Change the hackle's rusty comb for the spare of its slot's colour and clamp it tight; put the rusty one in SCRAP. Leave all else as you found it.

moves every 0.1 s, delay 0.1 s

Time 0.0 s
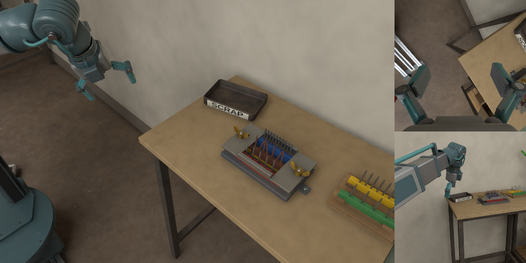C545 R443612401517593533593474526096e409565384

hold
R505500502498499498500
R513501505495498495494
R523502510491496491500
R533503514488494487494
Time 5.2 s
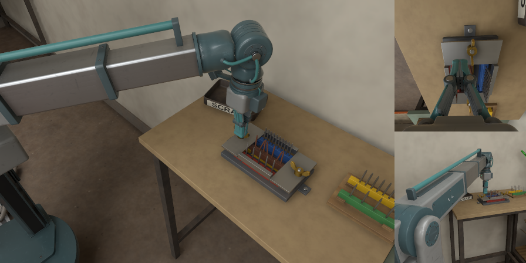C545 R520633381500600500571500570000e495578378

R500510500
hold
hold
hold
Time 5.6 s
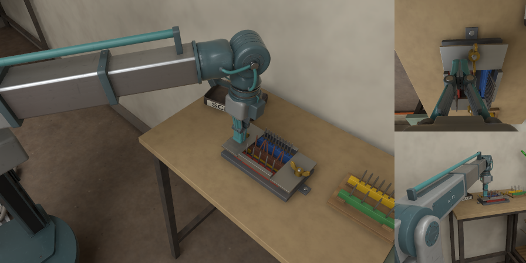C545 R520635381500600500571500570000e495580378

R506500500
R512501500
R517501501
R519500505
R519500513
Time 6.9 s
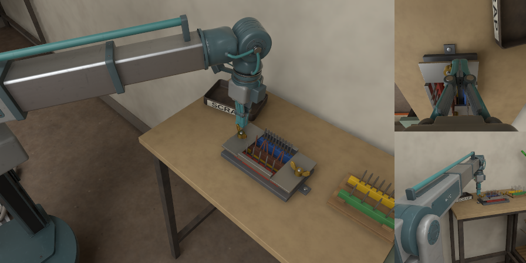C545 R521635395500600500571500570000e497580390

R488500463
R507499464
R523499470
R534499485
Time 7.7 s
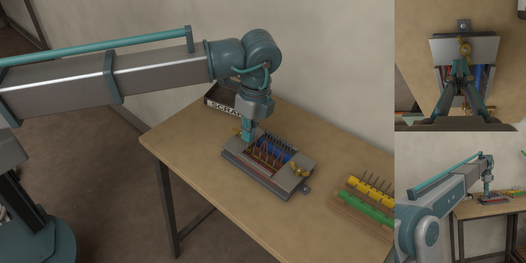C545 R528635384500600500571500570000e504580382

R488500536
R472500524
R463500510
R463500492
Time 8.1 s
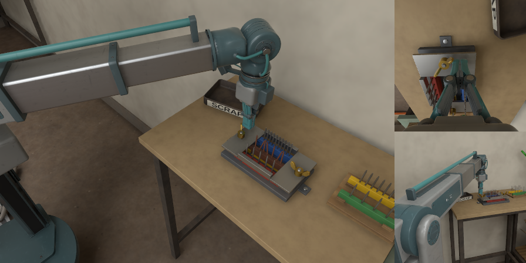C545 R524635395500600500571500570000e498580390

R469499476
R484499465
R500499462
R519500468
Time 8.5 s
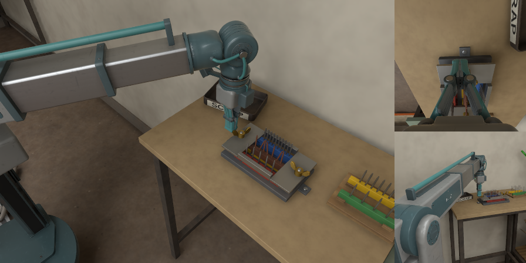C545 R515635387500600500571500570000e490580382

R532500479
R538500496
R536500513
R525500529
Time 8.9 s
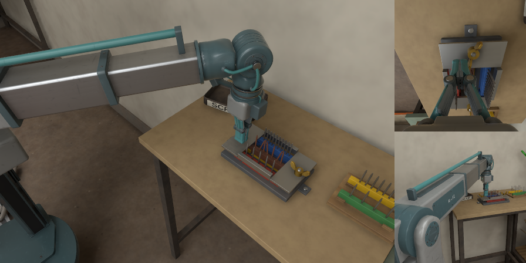C545 R524634381500600500571500570000e501580379

R512500538
R493500537
R477500530
R465500514
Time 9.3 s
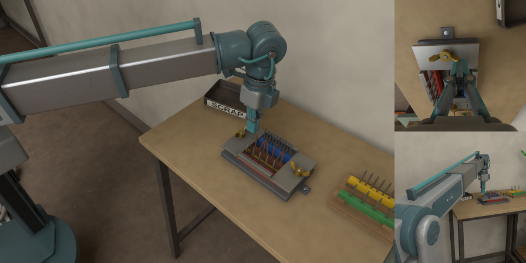C545 R529634391500600500571500570000e504580387

R461499499
R467499480
R478499468
R496500462
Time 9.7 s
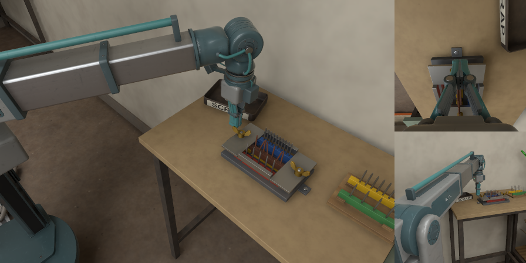C545 R517634393500600500571500570000e493580388

R512500465
R528500476
R537500489
R537500508
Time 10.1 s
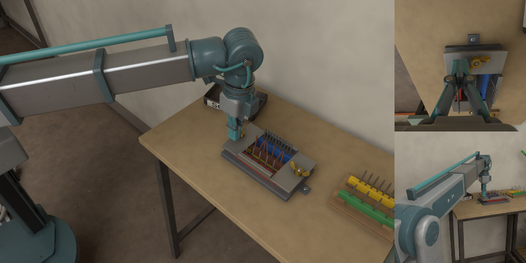C545 R520634381500600500571500570000e497580378

R531500524
R516500535
R500500538
R481500532
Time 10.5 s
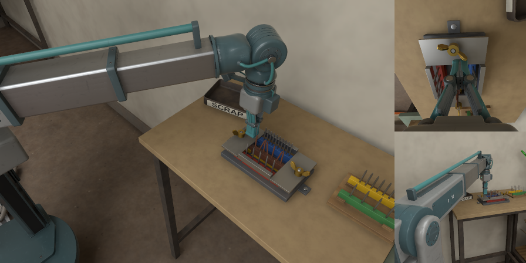C545 R529634387500600500571500570000e504580383

R469499521
R462499504
R464499487
R475500471
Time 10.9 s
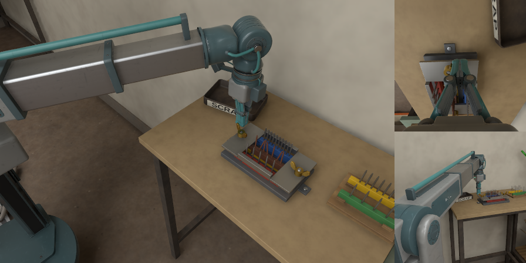C545 R521634395500600500571500570000e497580390

R488500463
R507500464
R523500471
R531500485
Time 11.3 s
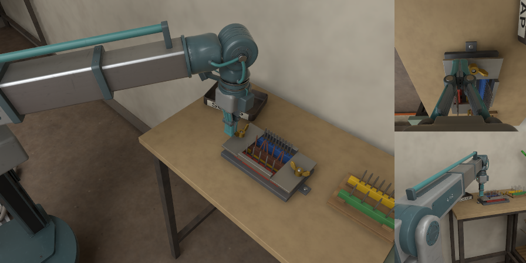C545 R515634385500600500571500570000e491580381

R531500498
R524500508
R517500512
R510500509
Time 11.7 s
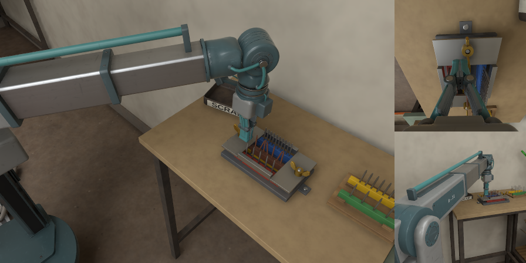C545 R525634382500600500571500570000e500580379

hold
R501500502
hold
hold
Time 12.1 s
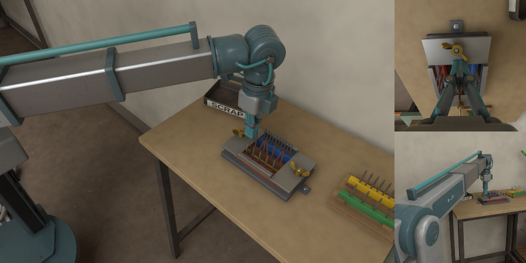C545 R528634384500600500571500570000e503579381

hold
R500489500
R499480500500498500510
R498477502500492500509
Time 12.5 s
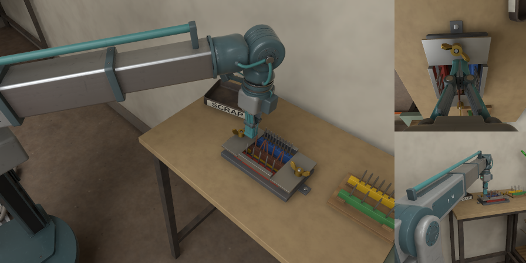C545 R527633384500600500571500570000e503579381

R495483503500485500515
R494491504500481500500
R493497504500479500514
R493501505500478500500
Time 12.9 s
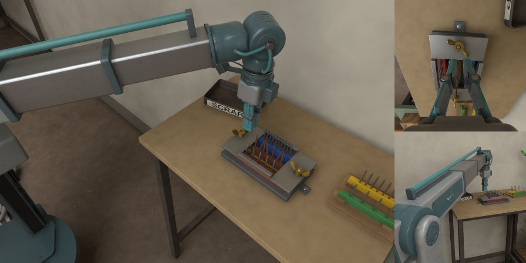C545 R526627385500600500561500579013e501574382

R493504505500477500507
R493506505500477500500
R493509504500479500506
R494514504500482500500
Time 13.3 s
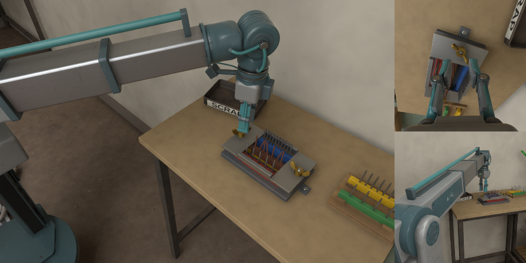C545 R524628387500600500538500592030e499574383

R495519503500487500500
R497521502500492500500
R499519501
R500513500
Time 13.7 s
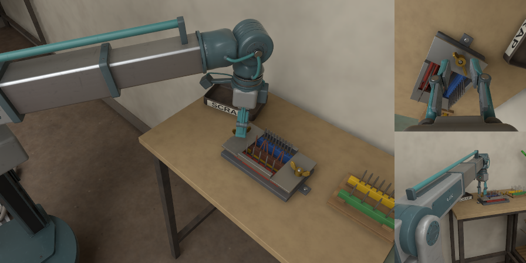C545 R522633388500600500522500598034e497579384

hold
hold
hold
R500500500500500500467
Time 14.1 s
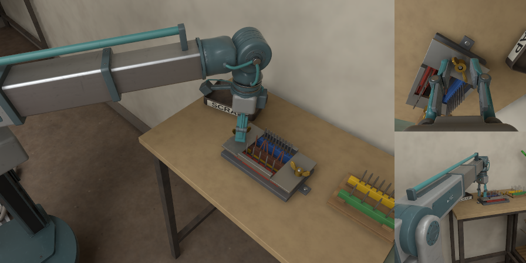C545 R522637388500600500521500598034e497582384

hold
hold
hold
hold
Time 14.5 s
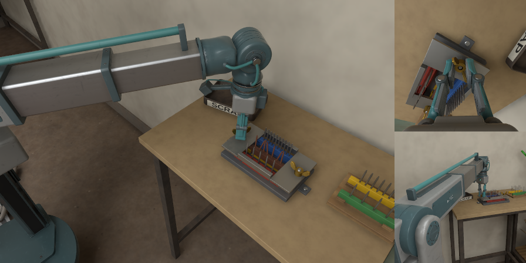C545 R522637388500600500521500598017e497582384

hold
hold
hold
hold
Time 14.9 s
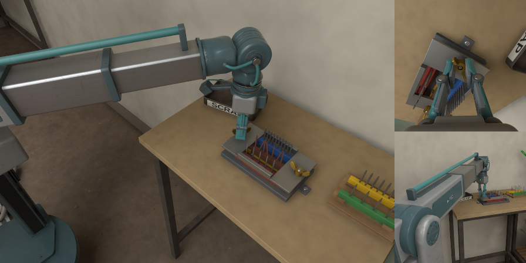C545 R522637388500600500521500598017e497582384

hold
R500487500
R498476497500501500500
R491473485500507500500
R483480470500514500500
R476495458500520501500
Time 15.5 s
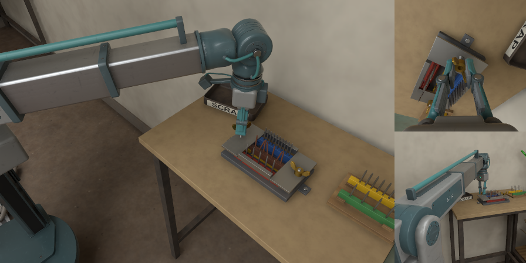C545 R521631386500600500523500597017e496577383

R473511453500523501500
R473527453500523500500
R476537457499521500500
R481539468499515500500
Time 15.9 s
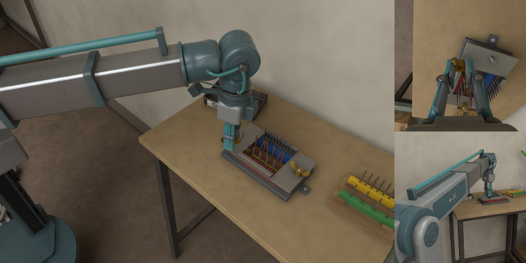C545 R513633372500600500546500589017e488578370

R488535479499510500500
R494528490
R498521495500503500500
R499513498
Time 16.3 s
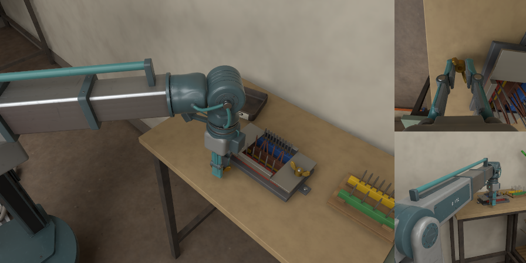C545 R508646363500600500558500581017e483590362

R500506500500500500516
hold
hold
R500500500500500500500
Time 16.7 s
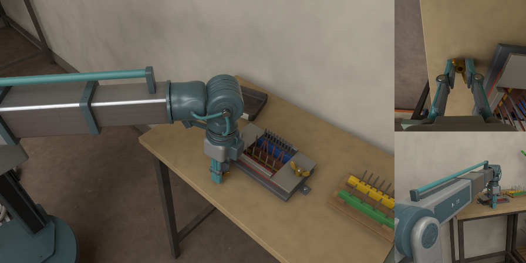C545 R508648363500600500559500581024e483592362

hold
hold
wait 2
R500490500
R502478499500500500496
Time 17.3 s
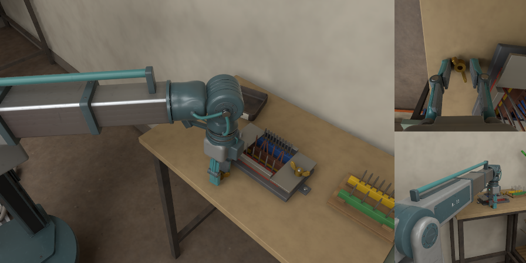C545 R508648363500600500559500581033e483591362

R511465497500501500500
R522457494500503500490
R535459491500504500500
R545464488500505500491
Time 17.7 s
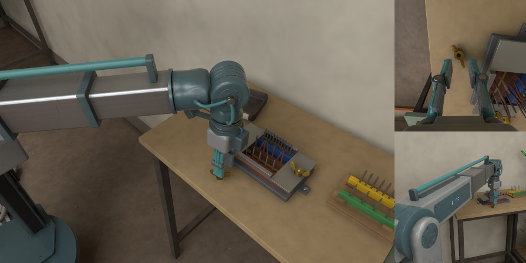C545 R511638362500600500560500580024e486584362

R553473486500506500500
R557480484500507500492
R560488483500507500500
R560495483500507500491
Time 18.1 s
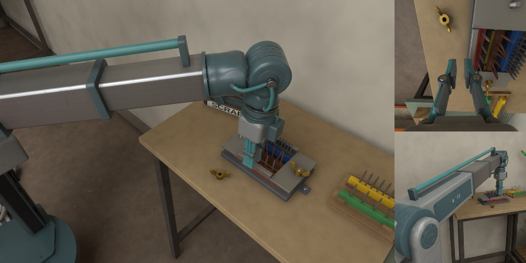C545 R527628358500600500565500576009e502574358

R556507485500506500500
R548517487500505500500
R532524491
R517524495
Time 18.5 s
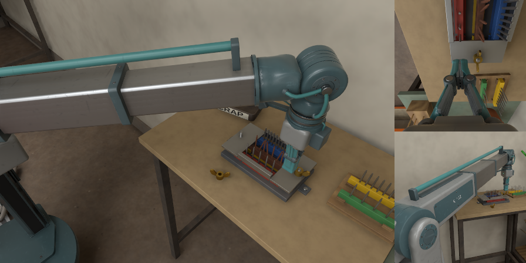C545 R547630352499600500571501571000e524577352

R505517499
R501509500
hold
hold
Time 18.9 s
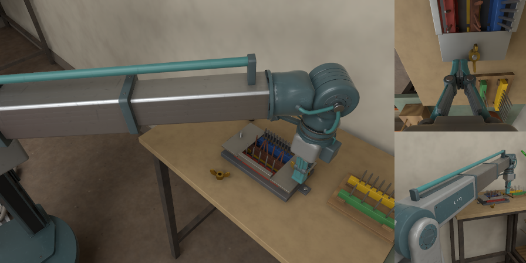C545 R550635351500600500571500570000e525580352

hold
R506500499
R512499499
R517499501
R519500505
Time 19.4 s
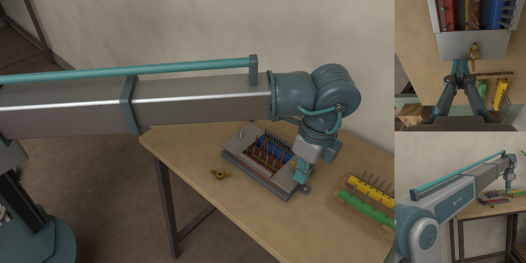C545 R551635351500600500571500570000e527580352

R520500513
R520500522
R511500531
R498500536
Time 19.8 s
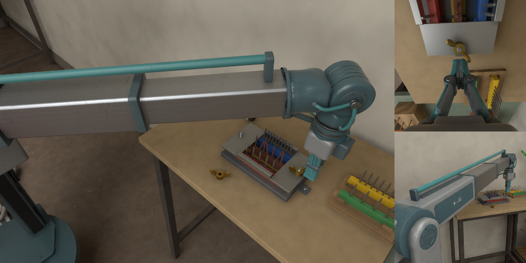C545 R559635355499600500571501570000e534580357

R481499531
R469499521
R463499504
R464500487
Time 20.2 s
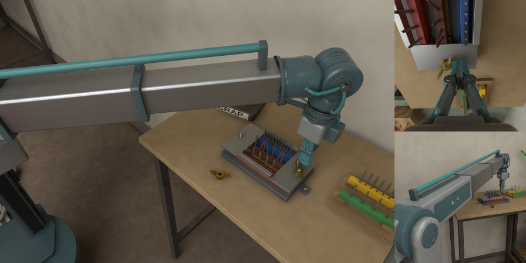C545 R555635364500600500571501570000e530580363

R475500471
R488500463
R507500463
R523500470
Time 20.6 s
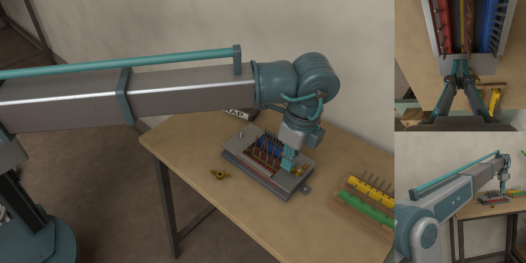C545 R545635358500600500571500570000e520580358

R534500485
R539500501
R533500519
R522500532
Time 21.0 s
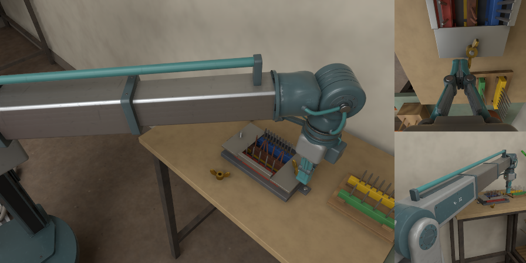C545 R554635351499600500571500570000e529580351

R505500538
R488499537
R472499525
R463499511
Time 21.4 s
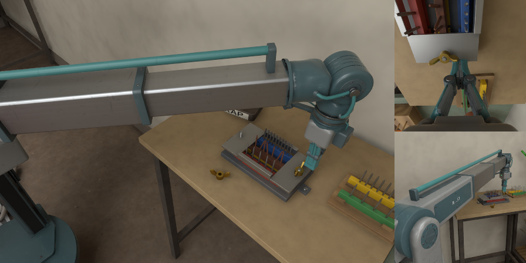C545 R558635361500600500571501570000e533580361

R462500491
R469500475
R484500465
R500500462
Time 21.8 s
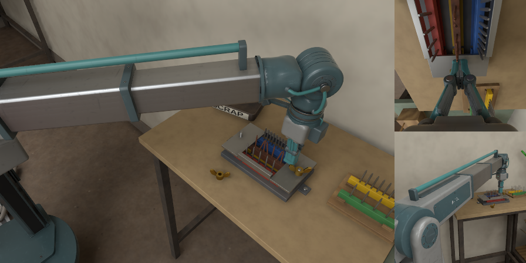C545 R546635360500600500571500570000e520580359

R519500468
R531500479
R538500496
R537500513
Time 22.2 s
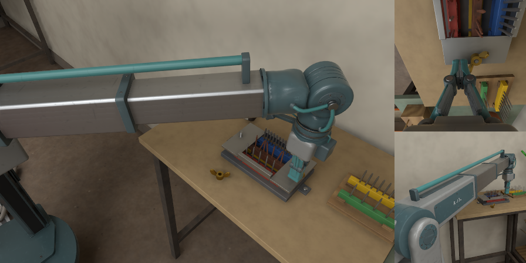C545 R551634350500600500571500570000e528580351

R526500529
R512500537
R492500537
R477499530
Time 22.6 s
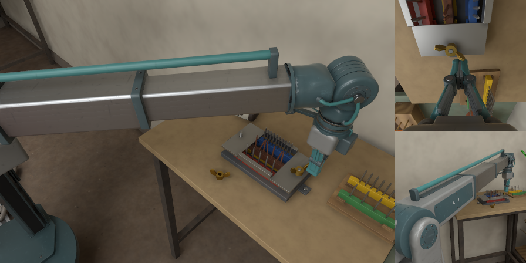C545 R559635357499600500571501570000e534580357

R466499515
R461499499
R467500480
R477500468
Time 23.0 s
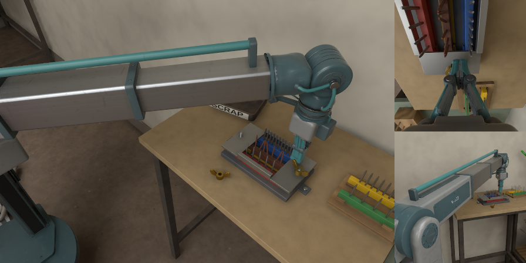C545 R550634364500600500571500570000e525579364

R495500463
R512500464
R528500475
R537500489
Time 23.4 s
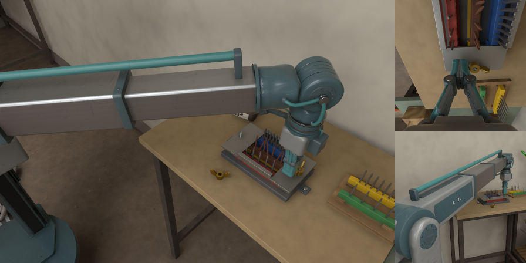C545 R547634352500600500571500570000e524579352

R537500508
R531500524
R516500535
R500500539
